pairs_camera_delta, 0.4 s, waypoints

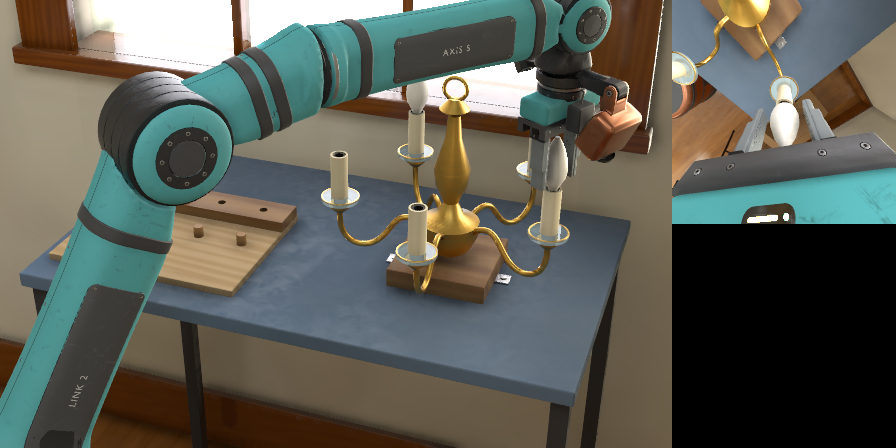R 296 -69 1522, 1 87 50, 77 -33 55, 51. Base. Camera 912, -1 -87 -49

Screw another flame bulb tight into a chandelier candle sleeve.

position x=-8 y=-72 z=-40 rotation rx=-0.1 ry=-1.0 rz=-0.4 | base forward=+0 left=+0 turn_left=+0.0
